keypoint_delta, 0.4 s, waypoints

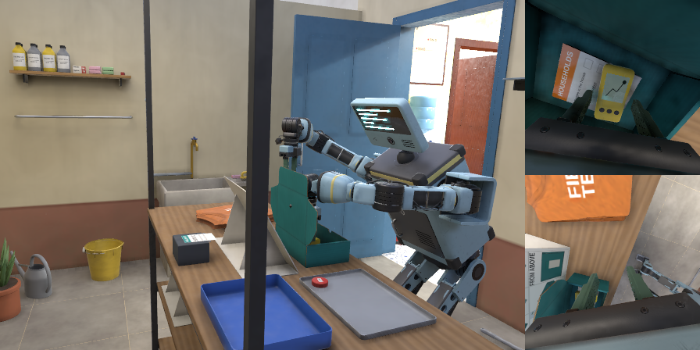R 131 302 1759, 0 100 0, 62 0 79, 50. L 184 503 1484, -1 100 0, -52 0 85, 70. Base. Camera 560, 0 18 98, 100 -3 0

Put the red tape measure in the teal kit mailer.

R501500501 L523434458490500494510500508 B500500500
